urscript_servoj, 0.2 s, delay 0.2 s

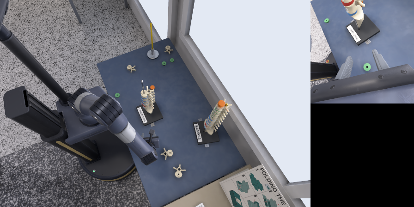R joints 62 51 92 31 72 -153, 316 -247 153, 21 64 -74, 95 -31 0, 53. Torso joints 535. Base. Camera 253 -581 1287, 14 40 -91, 92 -39 -3
servoj([1.0790, 0.8818, 1.6120, 0.5399, 1.2517, -2.6649])
rq_move(132)
set_torso([0.535])
set_base([0.000, 0.000, 0.0000])

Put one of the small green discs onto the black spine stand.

servoj([1.1685, 1.0603, 1.5399, 0.5559, 1.1633, -2.7278])
set_base([0.000, 0.000, -0.0001])
